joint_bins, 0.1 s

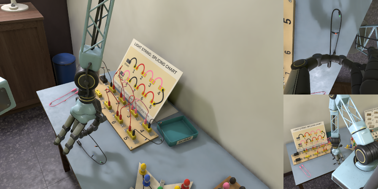R joints 22 57 4 136 33 -8 139, 396 -110 73, -10 2 -99, -98 18 10, 0, tips 0 -13 157, 30 115 165, 0 7 161, -30 115 165. Torso joints 711. Base. Camera -15 -559 751, 70 36 -61, 52 -85 9

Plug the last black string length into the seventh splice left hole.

128 128 128 128 128 128 128 0 128 128 128 128 128 128 128 128 128 128 128 128 128 128 128 128
